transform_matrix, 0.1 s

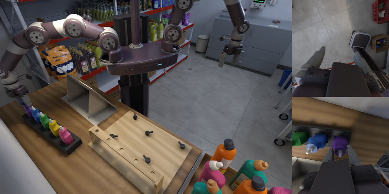R -11 -709 139, 0 0 -100, -60 -80 -1, 45. L 238 498 296, 0 0 -100, 0 -100 0, 94. Base. Camera 889 -309 762, -72 29 -64, 36 93 1
right matrix: 0.800 -0.600 0.003 -0.011 -0.600 -0.800 0.005 -0.709 0.000 -0.005 -1.000 0.139; gripper: 0.045
left matrix: 1.000 0.000 -0.001 0.238 0.000 -1.000 0.000 0.498 -0.001 0.000 -1.000 0.296; gripper: 0.094
base: 0.000 0.000 0.000

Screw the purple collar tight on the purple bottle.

right matrix: 0.988 -0.155 0.001 -0.011 -0.155 -0.988 0.006 -0.710 0.000 -0.006 -1.000 0.139
left matrix: 1.000 0.000 -0.001 0.238 0.000 -1.000 -0.001 0.498 -0.001 0.001 -1.000 0.296
